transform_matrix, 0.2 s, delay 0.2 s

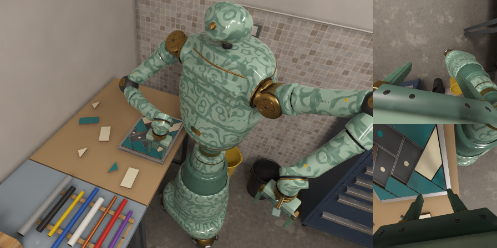R 276 -113 860, 5 -9 -99, -45 88 -10, 59. L 212 441 997, 0 0 -100, -1 -100 0, 110. Base. Camera 771 495 1808, -54 -48 -69, -72 69 8
right matrix: -0.889 -0.455 0.045 0.276 -0.457 0.885 -0.092 -0.113 0.002 -0.103 -0.995 0.860; gripper: 0.059
left matrix: 1.000 -0.006 0.002 0.212 -0.006 -1.000 -0.002 0.441 0.002 0.002 -1.000 0.997; gripper: 0.110
base: 0.000 0.000 0.000

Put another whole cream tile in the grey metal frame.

right matrix: -0.867 -0.499 0.022 0.368 -0.499 0.866 -0.035 -0.108 -0.002 -0.041 -0.999 0.861
